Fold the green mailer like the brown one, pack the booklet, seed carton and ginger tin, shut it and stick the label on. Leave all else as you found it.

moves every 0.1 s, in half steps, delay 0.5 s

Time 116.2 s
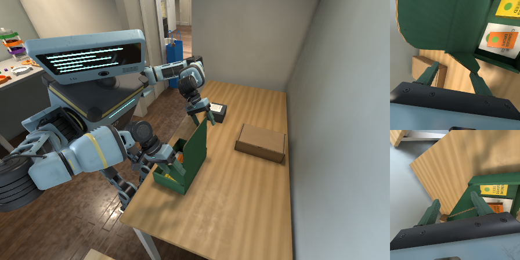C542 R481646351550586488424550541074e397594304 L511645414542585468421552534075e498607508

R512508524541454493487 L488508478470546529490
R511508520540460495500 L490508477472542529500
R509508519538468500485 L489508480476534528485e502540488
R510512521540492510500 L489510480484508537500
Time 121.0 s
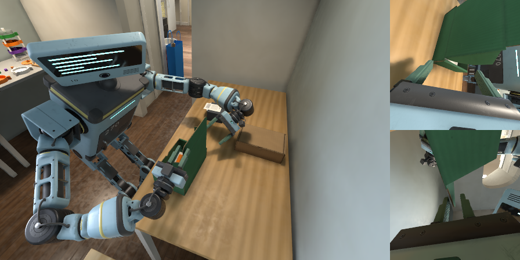C542 R488624362540473587409503542026e390647302 L520660414424555465435431532101e501627481

hold
R477504510488500476500
R457508519478500453500
R449514525472500444500
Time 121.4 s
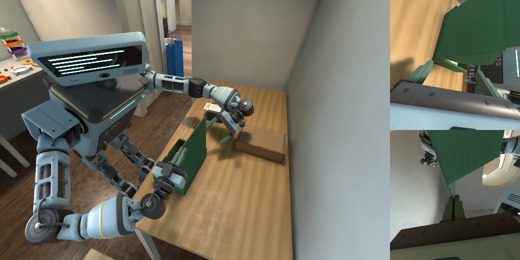C542 R488624362540472587409503542002e391647302 L520660414424555465435431532101e501627481

R449520525472500442500
R451524524472500442500
R453528522472500442500
R455532522470500440500
R457536521470500440500 L499500494
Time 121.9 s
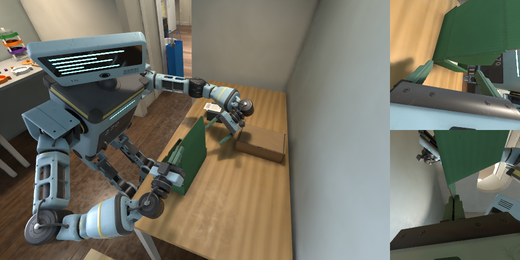C542 R482625365534473590413527541002e388649302 L520660414424555465435431532101e501627481

R461540521472500442500 L483500460
R464542518472500442500 L467500422
R466544516470500442500 L458502404
R470546513470502442500 L455504402
